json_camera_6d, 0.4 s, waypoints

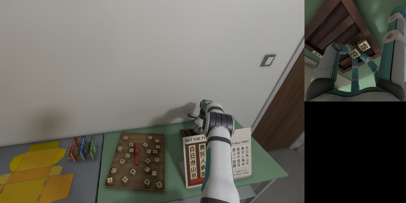R 357 229 1086, 0 81 59, 100 -5 7, 27, tips 0 -23 147, 107 -35 135, 12 17 146, -13 16 146, -107 -35 135. Base. Camera 876, 0 -81 -58
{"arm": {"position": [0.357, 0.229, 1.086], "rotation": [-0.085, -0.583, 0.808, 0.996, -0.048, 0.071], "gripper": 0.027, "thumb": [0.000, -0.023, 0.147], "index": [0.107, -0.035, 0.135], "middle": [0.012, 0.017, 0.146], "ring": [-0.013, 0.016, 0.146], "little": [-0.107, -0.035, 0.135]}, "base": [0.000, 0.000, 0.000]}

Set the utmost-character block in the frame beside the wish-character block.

{"arm": {"position": [0.357, 0.236, 1.093], "rotation": [-0.095, -0.584, 0.806, 0.996, -0.053, 0.078], "gripper": 0.013, "thumb": [0.000, -0.019, 0.145], "index": [0.106, -0.035, 0.135], "middle": [0.012, 0.014, 0.145], "ring": [-0.012, 0.014, 0.145], "little": [-0.106, -0.035, 0.135]}, "base": [0.001, 0.000, 0.000]}
